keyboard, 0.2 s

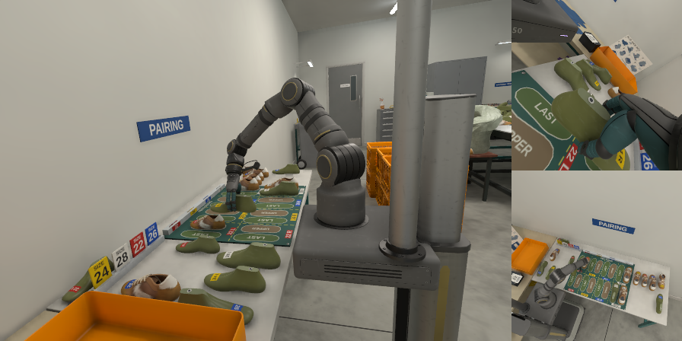R -104 347 881, 0 100 -1, -28 -1 -96, 41, tips 13 11 105, 18 64 105, 4 64 105. Base. Camera 464, -2 24 97, 100 9 0

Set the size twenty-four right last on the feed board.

> d36 f1 w32 x14
